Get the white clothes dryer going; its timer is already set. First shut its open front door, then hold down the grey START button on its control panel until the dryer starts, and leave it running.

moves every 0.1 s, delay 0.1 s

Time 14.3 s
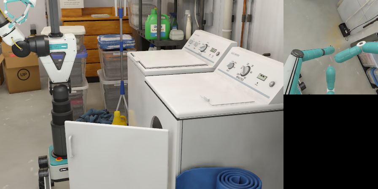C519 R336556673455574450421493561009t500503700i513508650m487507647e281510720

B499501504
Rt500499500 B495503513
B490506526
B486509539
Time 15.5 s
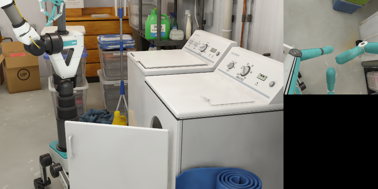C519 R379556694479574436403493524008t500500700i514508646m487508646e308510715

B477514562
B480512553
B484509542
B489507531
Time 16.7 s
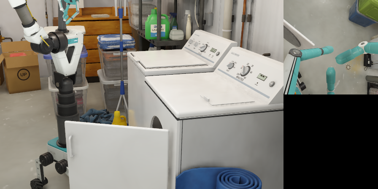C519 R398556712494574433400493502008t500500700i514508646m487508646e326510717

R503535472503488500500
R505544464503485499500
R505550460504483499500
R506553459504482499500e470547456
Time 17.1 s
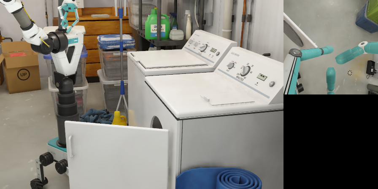C519 R399566704501575434401493490008t500500700i514508646m487508646e322517708

R506554459505481499500e468554457
R506554459505481499500e469561457
R506555459504481499500e470571455
R506556459504481499500
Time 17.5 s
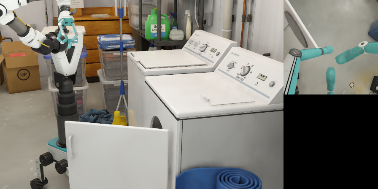C519 R403587688517579442406495466008t500500700i514508646m487508646e313533693

R507556460504481499500
R506556461504481499500
R506557462504481499500
R506558463504481499500
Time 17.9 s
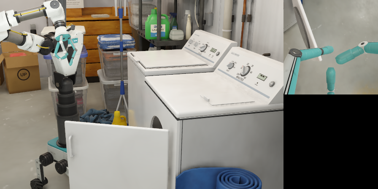C519 R406607674530582451416498446008t500500700i514508646m487508646e304559681

R507559464504482499500
R507560465504482499500
R506561466504482499500
R506562468504481499500e485574512
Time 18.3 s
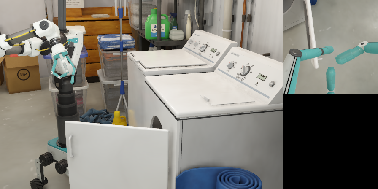C519 R409628662540584464430503429008t500500700i514508646m487508646e296588677

R506563470504481499500e487560514
R506564472503481499500e489545514
R506565474503482498500
R506566478504482498500
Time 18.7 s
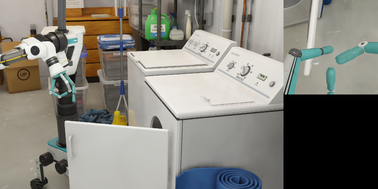C519 R411650652547585478447508415008t500500700i514508646m487508646e292608681

R506566483504482499500
R506564488503483499500
R506560495503484499500
R506556503503485499500
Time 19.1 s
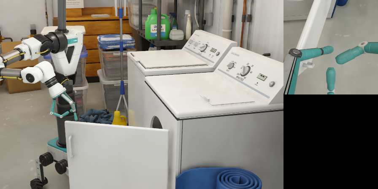C519 R414673647551586493466513407008t500500700i514508646m487508646e292612682

R507548513503486499500
R508539523503487499500
R508525533502489499500
R508513539501492499500
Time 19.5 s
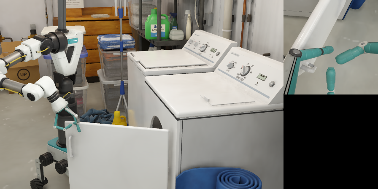C519 R416688651552585504480516403008t500500700i514508646m487508646e295617681

R509505545501495499500
R510502551501497499500
R514500556
R517498560500499498500
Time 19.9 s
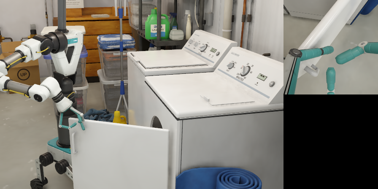C519 R419692665552585509488518402008t500500700i514508646m487508646e295619681

R521499564
R525498564
R528499564501499499500
R531499562501499498500
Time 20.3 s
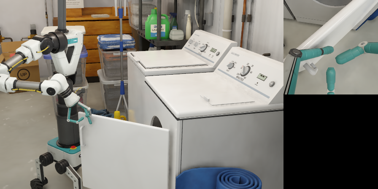C519 R427692688554584510489518402008t500500700i514508646m487508646e298625682

R534499560
R537498559500499498500
R540498557
R543499555
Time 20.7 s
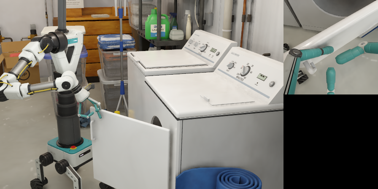C519 R437692706555583511490519402008t500501700i514508646m487508646e310642684

R545499552500499498500
R547498550
R549498548
R552498546500499498500
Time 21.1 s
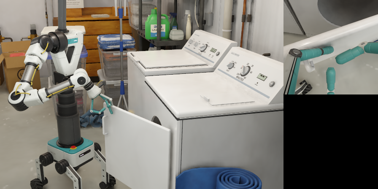C519 R454692726557582512492520402008t500501700i514508646m487508646e330658688

R553499542
R552499538
R549499533500500498500e553514522
R546499529e547511521
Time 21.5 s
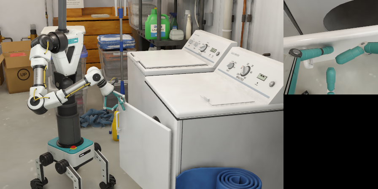C519 R472692740558581512493520402008t500500700i514508646m487508646e353667695

R542498524500499498500e540507519
R538498520
R534498516
R530499514500500499500
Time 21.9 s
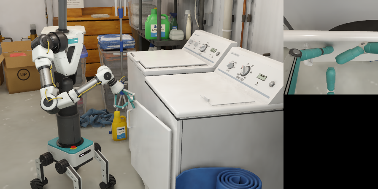C519 R486692747559580513494520402008t500500700i514508646m487508646e369670702

R527499512
R524499510500500499500
R522499509
R519499508
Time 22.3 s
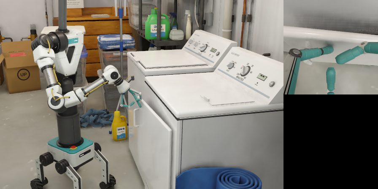C519 R495692751559580513494520402008t500500700i514508646m487508646e378669706

R517499507500500499500
R515499506
R513499505
R512499504
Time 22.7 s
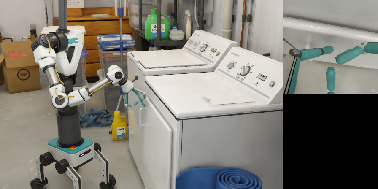C519 R501692753560579513494521402008t500500700i514508646m487508646e383668708

Re505501505
hold
hold
hold
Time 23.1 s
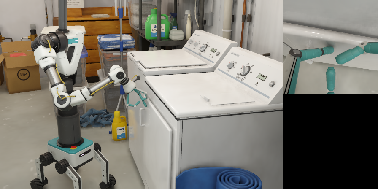C519 R504692754560579513494521402009t500501699i514508646m487508646e385668710

R491491496500502499500
R481483490500505499500t500498501
R472472479500508500500t500499500
R469463469500510501500
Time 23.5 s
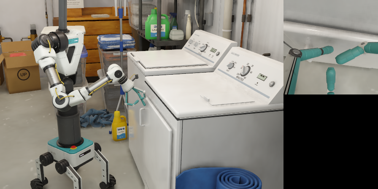C519 R500689751561579511491521403008t500500700i514508646m487508646e384668708

R472457460500511501500e488488477
R477455454500512501500e492486477
R483454451500512501500e496483478
R487455448500512501500e500480477
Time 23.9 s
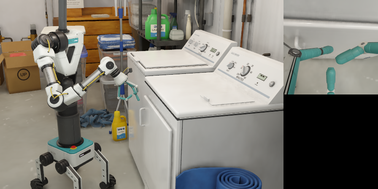C519 R491675737561579504479521405008t500500700i514508646m487508646e379665701

R490455447500512501500
R493456447500513501500e501470471
R495455446500513501500e501463467
R497456445500513500500e500461468
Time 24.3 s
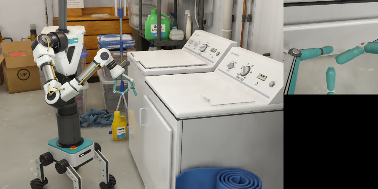C519 R488660718561579495465521409008t500500700i514508646m487508646e379657693

R498456445500512500500e498457467
R499456445500512500500e499458471
R500456445500512501500
R501456446500513501500e501460479
